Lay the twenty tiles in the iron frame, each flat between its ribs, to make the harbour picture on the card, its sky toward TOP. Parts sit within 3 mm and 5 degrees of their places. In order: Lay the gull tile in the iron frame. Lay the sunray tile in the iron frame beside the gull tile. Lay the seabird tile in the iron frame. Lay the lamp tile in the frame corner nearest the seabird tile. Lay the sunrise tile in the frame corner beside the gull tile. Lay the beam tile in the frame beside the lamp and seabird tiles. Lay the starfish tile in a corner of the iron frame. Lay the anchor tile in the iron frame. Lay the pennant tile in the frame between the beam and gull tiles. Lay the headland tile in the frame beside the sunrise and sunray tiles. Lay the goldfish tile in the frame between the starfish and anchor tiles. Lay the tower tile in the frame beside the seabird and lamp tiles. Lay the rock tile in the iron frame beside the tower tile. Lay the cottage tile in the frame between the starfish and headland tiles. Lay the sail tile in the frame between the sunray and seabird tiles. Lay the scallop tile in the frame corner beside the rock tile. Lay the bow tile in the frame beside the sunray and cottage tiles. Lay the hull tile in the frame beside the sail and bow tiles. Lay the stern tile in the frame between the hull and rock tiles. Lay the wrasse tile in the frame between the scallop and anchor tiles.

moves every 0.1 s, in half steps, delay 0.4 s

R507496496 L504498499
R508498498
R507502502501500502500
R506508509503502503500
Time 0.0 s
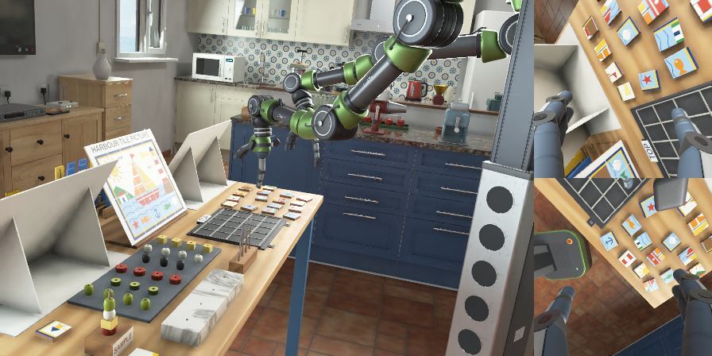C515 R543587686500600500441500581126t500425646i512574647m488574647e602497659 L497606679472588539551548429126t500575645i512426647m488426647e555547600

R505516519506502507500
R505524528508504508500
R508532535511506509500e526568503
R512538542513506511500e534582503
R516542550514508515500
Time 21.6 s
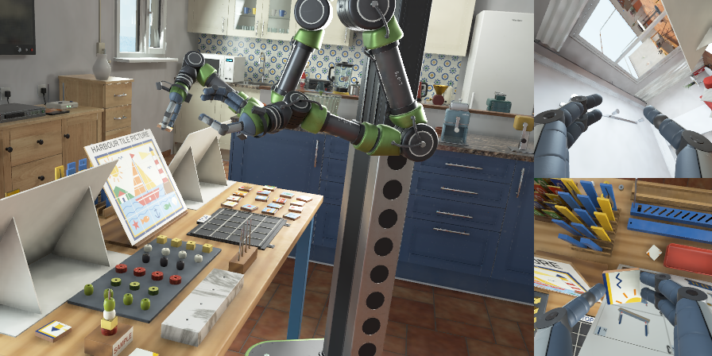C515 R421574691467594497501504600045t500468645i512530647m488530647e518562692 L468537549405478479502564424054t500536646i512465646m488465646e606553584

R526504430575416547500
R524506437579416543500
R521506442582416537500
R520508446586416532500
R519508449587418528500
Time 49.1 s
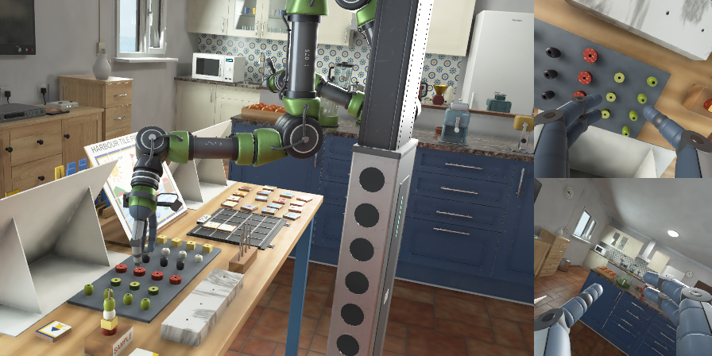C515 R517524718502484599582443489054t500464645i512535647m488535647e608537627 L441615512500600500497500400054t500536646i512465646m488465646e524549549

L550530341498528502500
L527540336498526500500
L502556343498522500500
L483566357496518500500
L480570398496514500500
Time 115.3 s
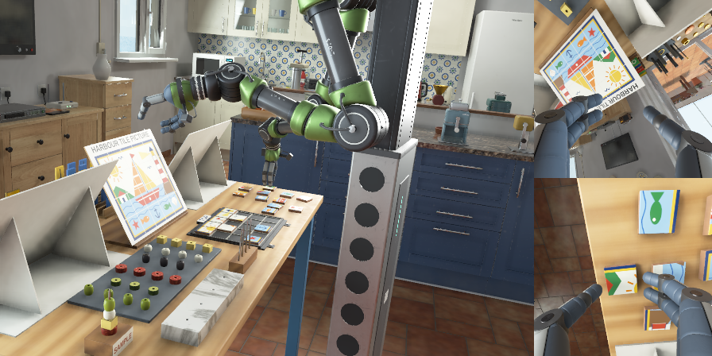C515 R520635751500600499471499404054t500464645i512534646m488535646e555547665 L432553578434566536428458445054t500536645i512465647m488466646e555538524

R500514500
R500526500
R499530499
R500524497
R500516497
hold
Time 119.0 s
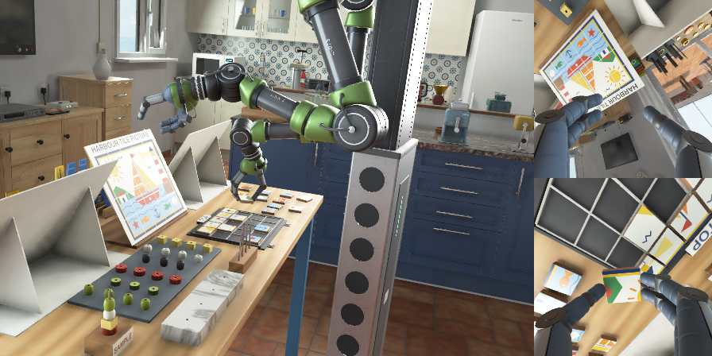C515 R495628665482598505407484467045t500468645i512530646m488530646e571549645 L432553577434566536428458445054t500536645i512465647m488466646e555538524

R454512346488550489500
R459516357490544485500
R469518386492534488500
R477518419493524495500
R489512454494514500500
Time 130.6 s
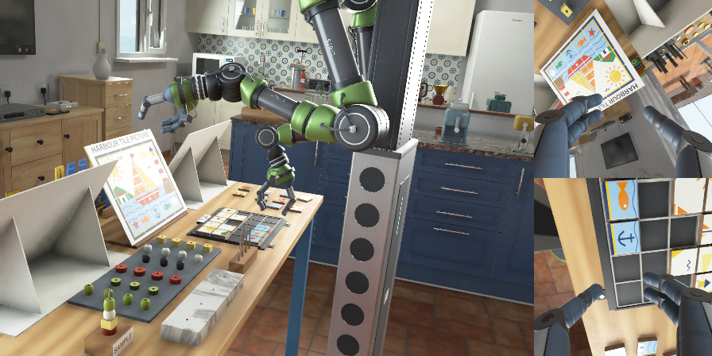C515 R521628646489599501405489530054t500464645i512535646m488535646e593545643 L433552578434566536428458445054t500536645i512465647m488466646e556538524

R557530615495500483500
R542530583497500487500
R525520547
R511510522
hold
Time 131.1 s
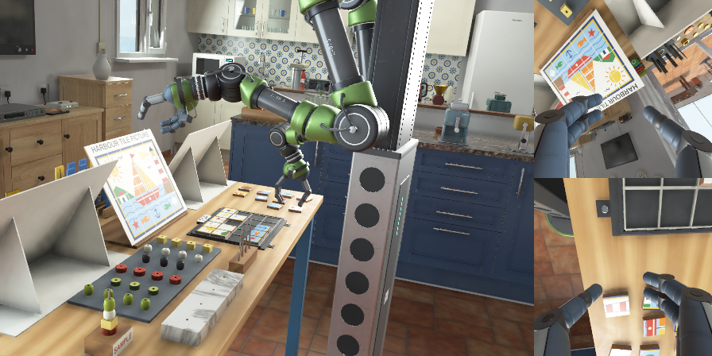C515 R536630675492600502403492525054t500464645i512535646m488535646e585546629 L433553577434566536428458445054t500536645i512465647m488466646e555538524

hold
hold
hold
hold
hold
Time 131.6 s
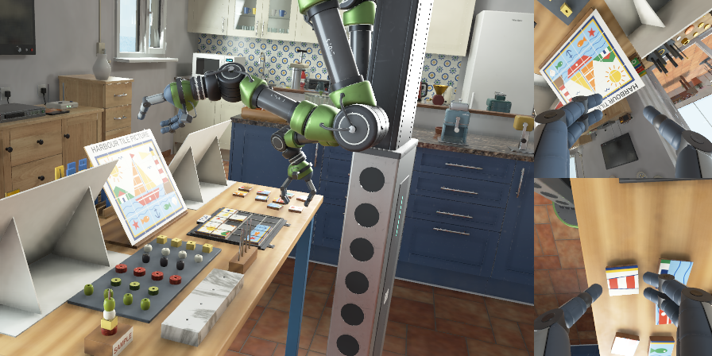C515 R543635689499600500403499525054t500464645i512535646m488535646e577548632 L433553578434566536428458445054t500536645i512465647m488466646e555538524

R500500500
R500500500
hold
R500500500
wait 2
R500514500
R500526500500502500500
R500530500
R501526499
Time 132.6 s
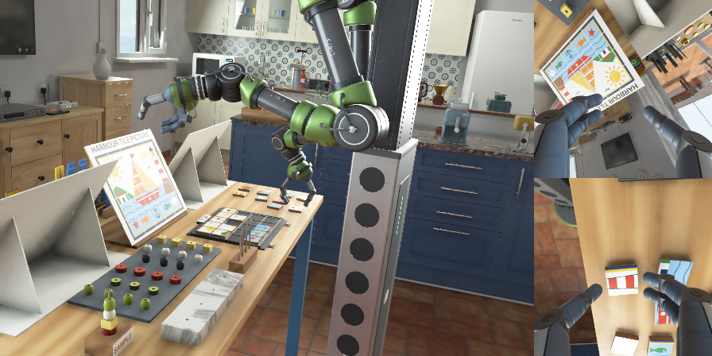C515 R542635689499600500403499525054t500464645i512535646m488535646e577548632 L433553577434566536428458445054t500536645i512465647m488466646e555538524

R501516499
hold
hold
Rt500504500i500496500m500496500
Rt500505500i500495500m500495500
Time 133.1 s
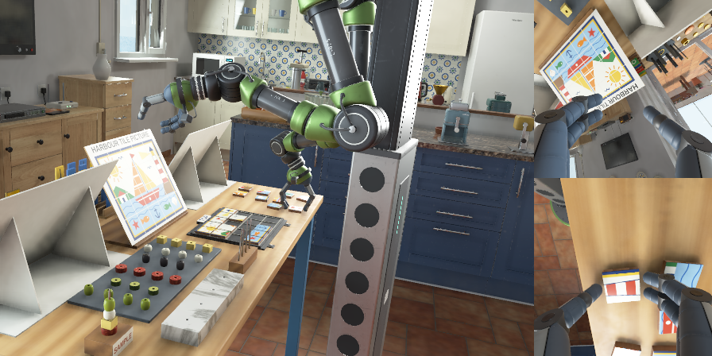C515 R542640689499600500403499526054t500464645i512535646m488535646e576548633 L433553577434566536428458445054t500536645i512465647m488466646e555538524

hold
Rt500505500i500496500m500496500
Rt500501500i500499500m500499500
Rt500504500i500497500m500497500
hold
Rt500505500
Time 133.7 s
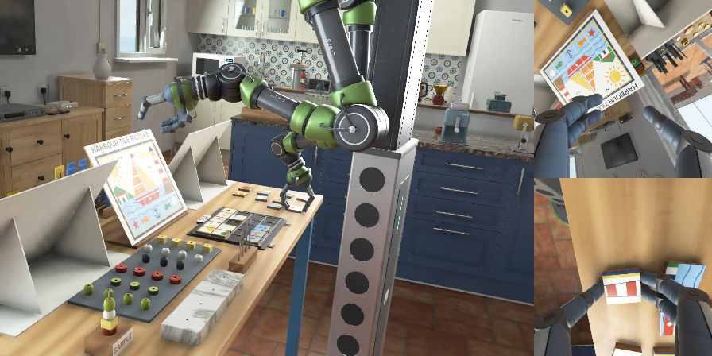C515 R543640689499600500403499526048t500466645i512531646m488531646e576548634 L433553577434566536428458445054t500536645i512465647m488466646e555538524

Rt500505499i500497499m500497499
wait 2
R499488501
R499472501501498501500
R493456495501486501500
R485452489501468501500
R469456480501440501500
R455462473503414503500
R445472465504394504500
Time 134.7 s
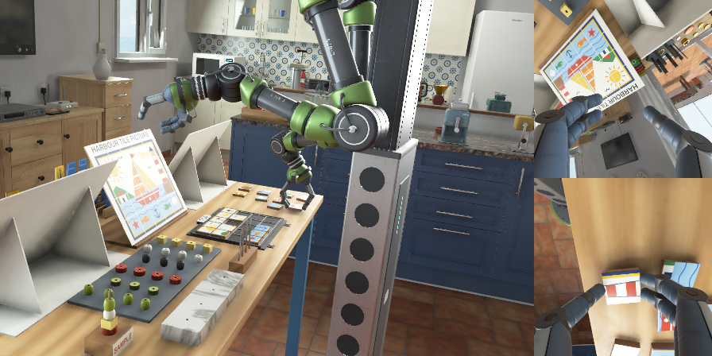C515 R542637689499600500403499525045t500468645i512530646m488530646e576548633 L432553577434566536428458445054t500536645i512465647m488466646e555538524

R440478462504382504500
R436486461505378503500
R434490462507376505500
R436494461510378505500
R436496461510378505500
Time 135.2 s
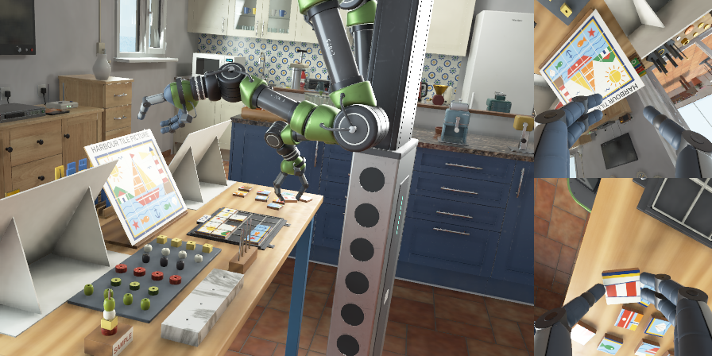C515 R534629684497600501404498471045t500468645i512530646m488530646e584546631 L433553577434566536428458445054t500536645i512465647m488466646e555538524

R436500461510378505500
R436502461511376504500
R436504461511376504500
R436506461513378502500
R436508461514378504500
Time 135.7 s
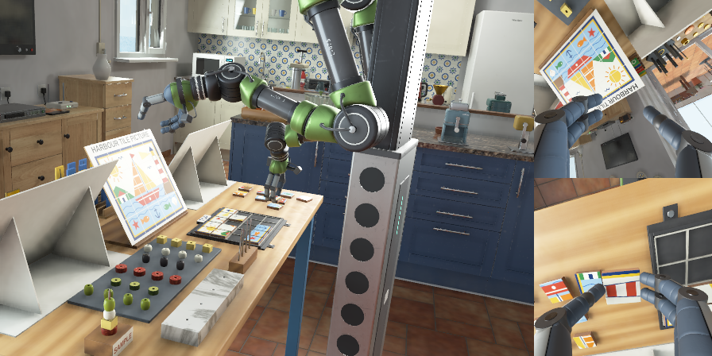C515 R520627676494600503466500406045t500468645i512530646m488530646e595544637 L433553577434566536428458445054t500536645i512465647m488466646e555538524

R436512461514380504500
R441514464513388502500
R447516470511398504500
R456518477510420505500
R467520484507442505500
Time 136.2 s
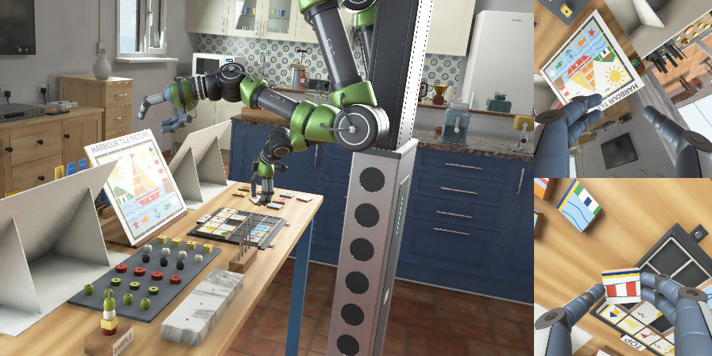C515 R506629668490599504554509416045t500468645i512530646m488530646e600543642 L433553577434566536428458445054t500536645i512465647m488466646e555538524

R479514492505466503500
hold
hold
hold
R500500500499500501500
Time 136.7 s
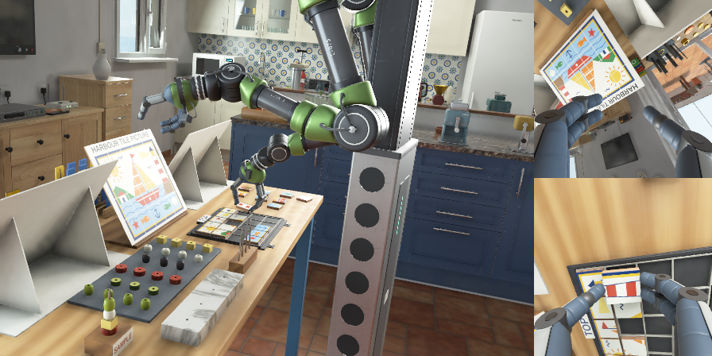C515 R496633662487599505593514466045t500468645i512530646m488530646e597544641 L433553577434566536428458445054t500536645i512465647m488466646e555538524

hold
hold
hold
R501510499500500497500
R501522499
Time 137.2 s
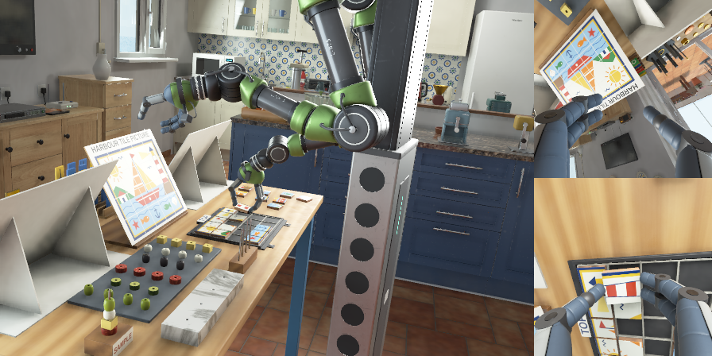C515 R495633662486599505594515470045t500468645i512530646m488530646e596544640 L433553577434566536428458445054t500536645i512465647m488466646e555538524

R501526499
R500522500t500503500
Rt500501500i500499500m500499500
Rt500499500i500501500m500501500
Rt500498500i500502500m500502500
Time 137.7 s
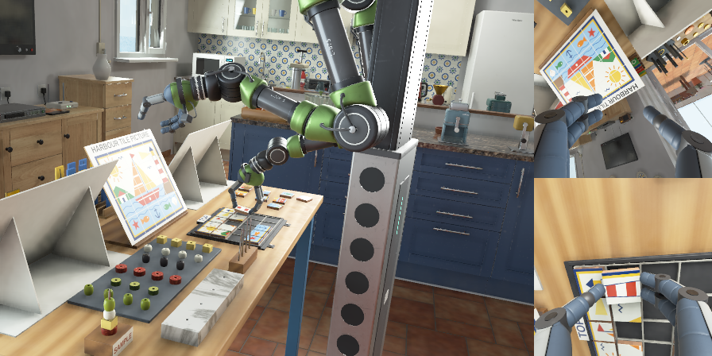C515 R495635662487599505594514470045t500468645i512530646m488530646e596544641 L433553577434566536428458445054t500536645i512465647m488466646e555538524

Rt500497500i500503500m500503500
hold
Ri500502500m500502500
hold
hold
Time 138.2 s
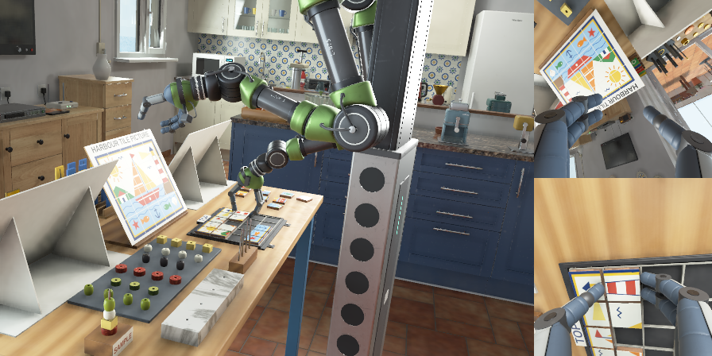C515 R495638662487599505594514470047t500467645i512531646m488531646e594545641 L433553577434566536428458445054t500536645i512465647m488466646e555538524

Rm500501500
hold
Rm500501500
hold
Rm500501500
hold
R500492500m500501500
R500478500
R501466507500504500500i500501500m500501500
R502458520499512499500i500502500
R500460545496526498500
R500466575493542498500
R501476606490560498500
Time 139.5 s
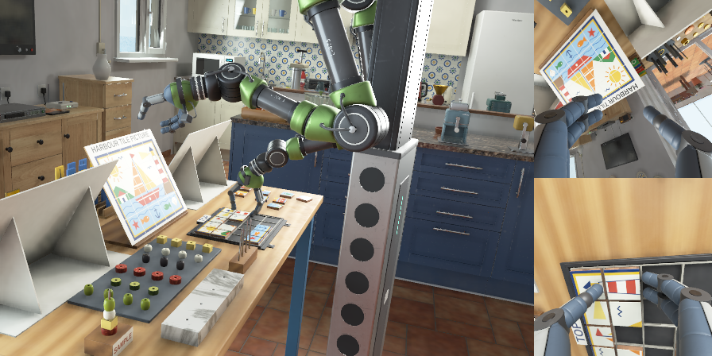C515 R495636662487599505594514470052t500465645i512533646m488534646e595545641 L433553577434566536428458445054t500536645i512465647m488466646e555538524

R500484633489574496500
R501490652490586495500
R501496662492590494500
R501502664492592494500
R501506664493592493500
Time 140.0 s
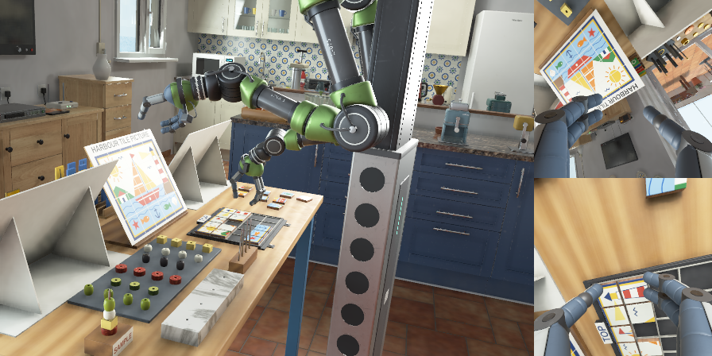C515 R495629670488599504588512454053t500465645i512535646m488534646e593545637 L433553577434566536428458445054t500536645i512465647m488466646e555538524

R501508664493592493500
R501512664495592491500
R502516656498588491500
R501518640498578491500
R503520612499564493500
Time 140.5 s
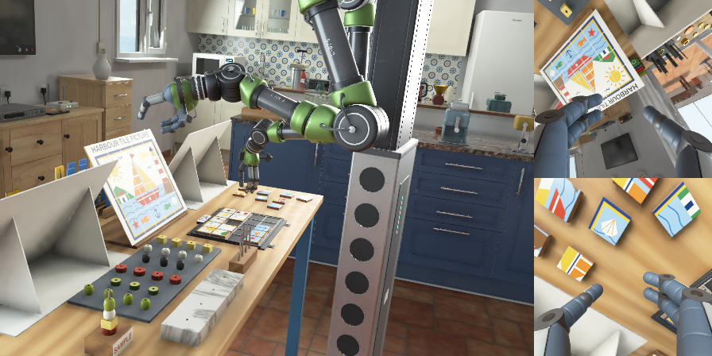C515 R495628706493600500538503408053t500465645i512535646m488534646e573549641 L432553577434566536428458445054t500536645i512465647m488466646e555538524

R501522579500546494500
R501518547502528496500
R501508523
hold
hold
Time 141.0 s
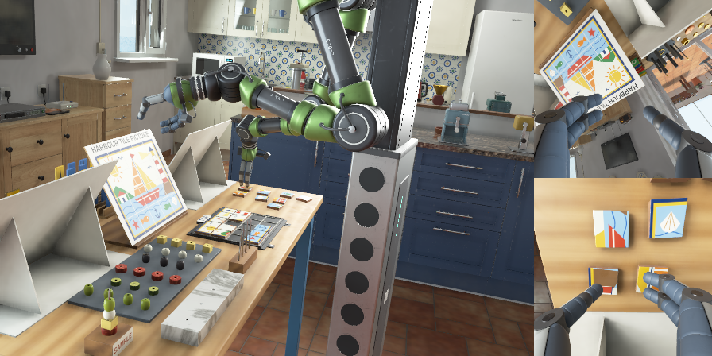C515 R495632735498600499482498402053t500465645i512535646m488534646e549546663 L432553578434566536428458445054t500536645i512465647m488466646e555538524

hold
hold
hold
R501500499
R501506499
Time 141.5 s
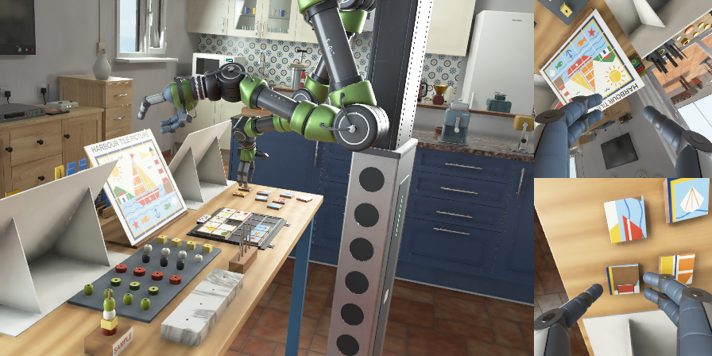C515 R496635744500600499466499406053t500465645i512535646m488534646e543543670 L433553578434566536428458445054t500536645i512465647m488466646e556537524

R503520497
R501528499
R501528499
R501520499
hold
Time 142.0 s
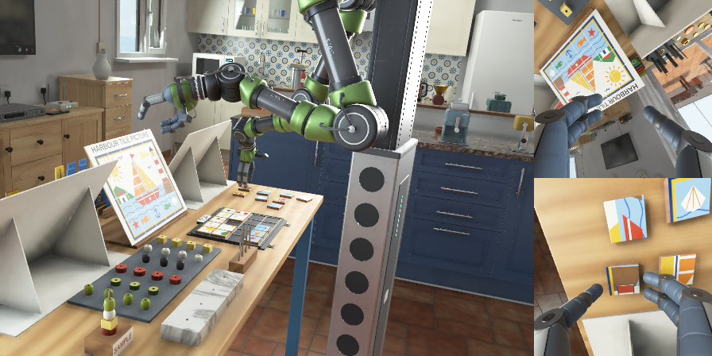C515 R496635744500600499466499406053t500465645i512535646m488534646e543543670 L432553578434566536428458445054t500536645i512465647m488466646e555537524

hold
Rt500499501
Rt500504501i500496501m500496501
hold
Rt500505500i500495500m500495500
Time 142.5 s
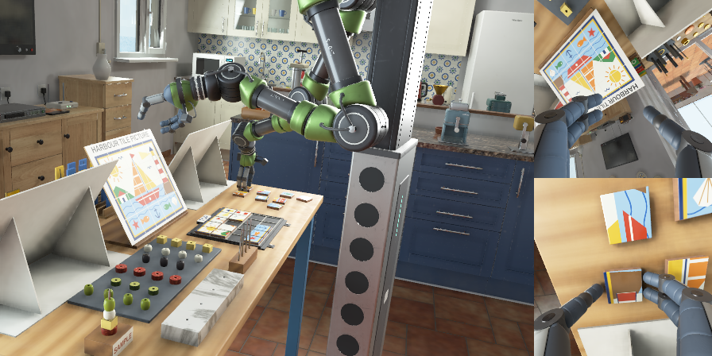C515 R496640744500600500466500406053t500465645i512535646m488534646e541542672 L432553578434566536428458445054t500536645i512465647m488466646e555537524

Rt500502500i500498500m500499500
Rt500506499i500496499m500496499
hold
hold
Ri500497500
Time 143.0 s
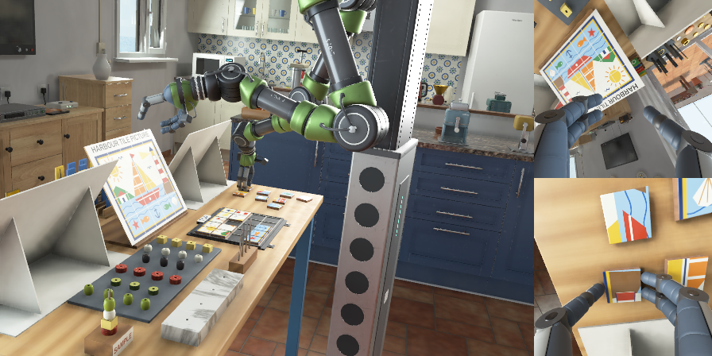C515 R496640744500600500466500406048t500467646i512531647m488531647e541542672 L432553577434566536428458445054t500536645i512465647m488466646e555538524

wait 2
R502488496m500497500
R502474496
R502458487
R506452471
R508452437
R513458403503500500500
R518468372
R520476351504498499500
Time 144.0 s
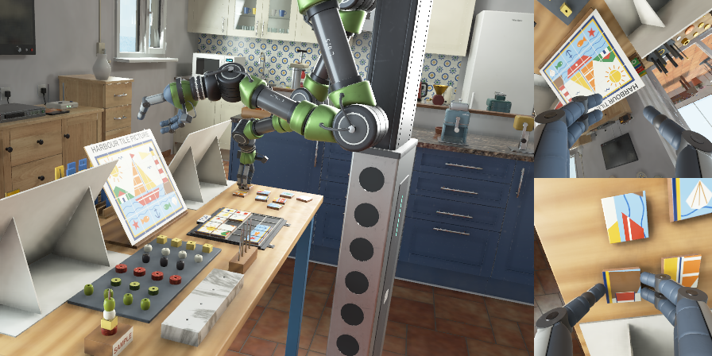C515 R496638744500600499466499406045t500468645i512530647m488530647e543543670 L432553578434566536428458445054t500536645i512465647m488466646e555538524

R522484341
R523490338503496497500
R524498337
R521502337501498499500
R524506337501498499500
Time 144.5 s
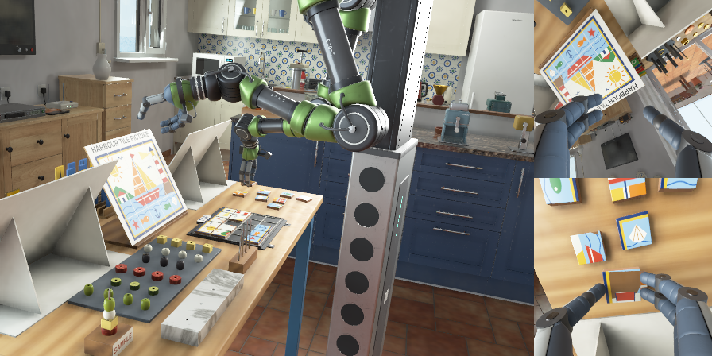C515 R498629723500600501466501406045t500468645i512530647m488530647e557549653 L432553577434566536428458445054t500536645i512465647m488466646e556537524

R523510338501498499500
R522516344501498499500
R520522354501498499500
R517526386
R513526419
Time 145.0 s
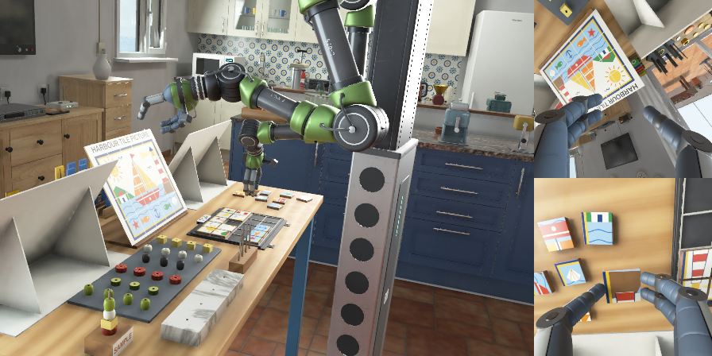C515 R502628688501600504468505405045t500469645i512531647m488530647e575549643 L432553577434566536428458445054t500536645i512465647m488466646e555538524

R507520454
R503510479
hold
hold
hold
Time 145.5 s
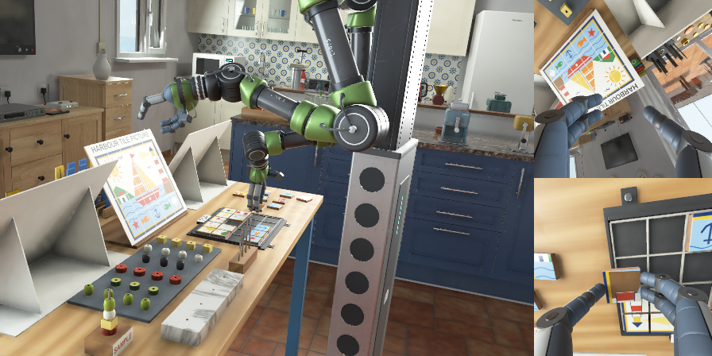C515 R506632660502600507470507405045t500469645i512531647m488530647e581548647 L433553577434566536428458445054t500536645i512465647m488466646e555538524

R499512499499498501500
R499524499499496501500
R499528499
R500524500t500503499
R500514500t500501500i500499500m500499500
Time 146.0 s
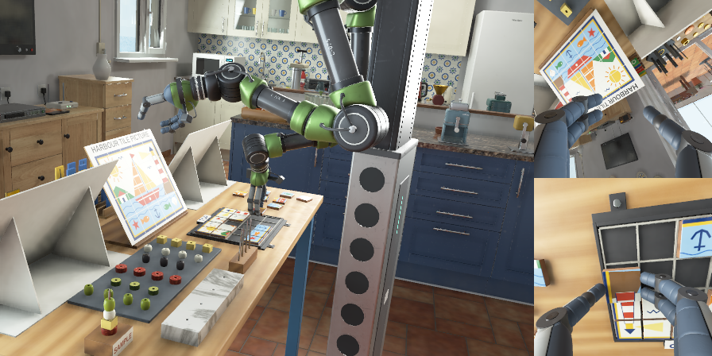C515 R507633658502600506469506405045t500469645i512531647m488530647e580548648 L432553577434566536428458445054t500536645i512465647m488466646e555538524

Rt500499500i500501500m500501500
Rt500498500i500503500m500503500
Rt500496500i500504500m500504500
Ri500504500
Rm500503500
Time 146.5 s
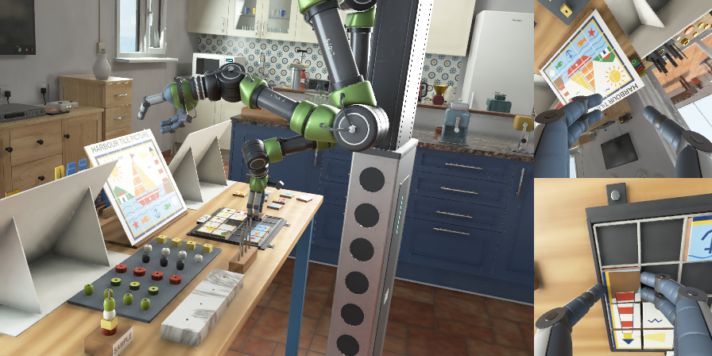C515 R506638657502600505471505404045t500468645i512530647m488530647e579548647 L432553577434566536428458445054t500536645i512465647m488466646e555538524

hold
Ri500502500
hold
Rm500501500
hold
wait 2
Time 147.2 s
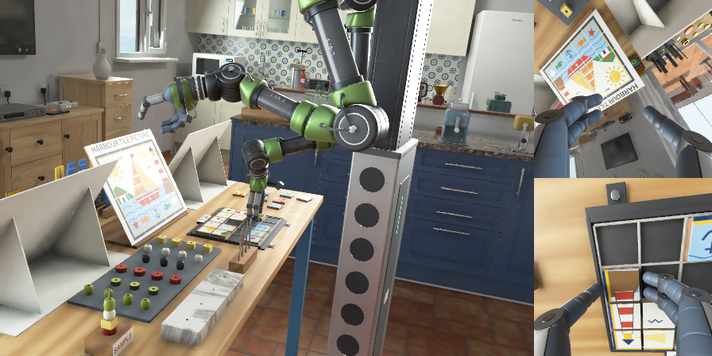C515 R506638657501600505471505404054t500464645i512535647m488535647e579548647 L433553577434566536428458445054t500536645i512465647m488466646e555538524

R500486500
R501472501
R504458507
R512454519500502500500i500499500
R525458547497506500500
R539466577496510501500
R553482608496512501500
R560498626496514504500
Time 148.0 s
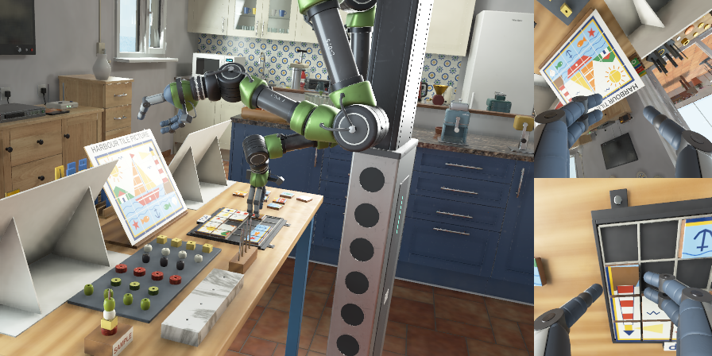C515 R507633658501600505471505404054t500464645i512536647m488535647e580548647 L432553577434566536428458445054t500536645i512465647m488466646e555538524

R563514629497514503500
R561526620497512503500
R547532592499510501500
R532534563
R516524534501504499500
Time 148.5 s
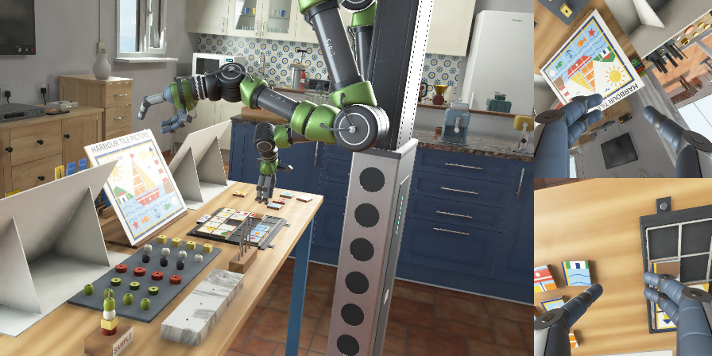C515 R516629678500600501464501407054t500464645i512535647m488535647e588547641 L433553577434566536428458445054t500536645i512465647m488466646e555538524

hold
R502504506
hold
hold
hold
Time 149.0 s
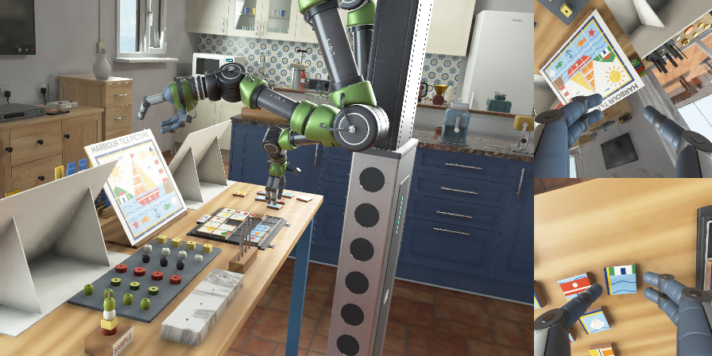C515 R524635693500600499458499409054t500464645i512535647m488535647e584547634 L432553577434566536428458445054t500536645i512465647m488466646e555538524

R499512499
R500524497
R500530497
R501528499
hold
hold
